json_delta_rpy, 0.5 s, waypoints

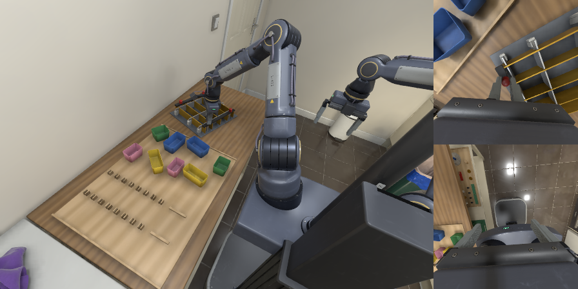R 305 53 283, 0 0 -100, 0 -100 0, 110. L 305 548 73, 0 0 -100, 77 63 0, 18. Base. Camera -434 251 695, 68 21 -70, 43 -89 15

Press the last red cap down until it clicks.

{"right": {"position": {"x": -0.8, "y": -0.8, "z": 0.2}}, "left": {"position": {"x": -1.1, "y": -1.2, "z": 32.4}, "rotation": {"roll": 0.4, "pitch": 0.2, "yaw": 0.0}, "grip": 0.15}, "base": {"forward": 0.2, "left": 0.0, "turn_left": 0.0}}
